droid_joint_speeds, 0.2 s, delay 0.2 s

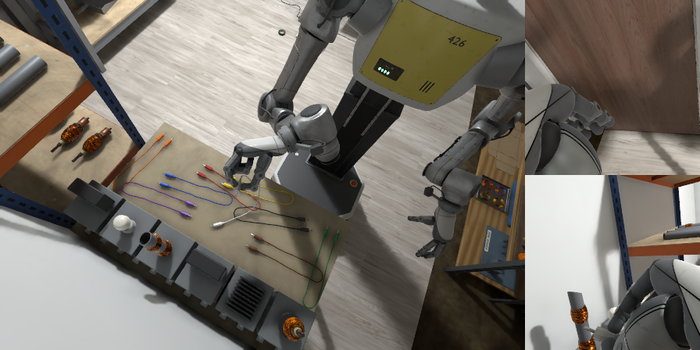R joints 17 13 -32 127 -47 -100 100, 576 -230 1135, 78 1 -62, 25 -92 29, 0, tips 18 40 122, 19 62 123, 7 48 68, -11 47 60. L joints -32 26 -20 133 -16 -66 67, 332 327 848, 12 -17 -98, -82 -58 0, 104, tips 9 10 133, 25 -112 135, 7 -113 135, -11 -113 131. Torso joints 841. Base. Camera 763 -117 1720, -38 -12 -92, -48 88 8

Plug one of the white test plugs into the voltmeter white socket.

[0.35, 0.11, 0.16, 0.31, 0.44, 0.07, -0.35, 1.00, 0.000, 0.000, 0.000, 0.000, 0.000, 0.000, 0.000, 0.000, 0.000, 0.000, 0.000, 0.000, 0.00, 0.00, 0.00, 0.01, 0.00, -0.01, 0.00, 0.00, 0.000, 0.000, 0.000, 0.000, 0.000, 0.000, 0.000, 0.000, 0.000, 0.000, 0.000, 0.000, -0.003, 0.000, 0.000, 0.00]
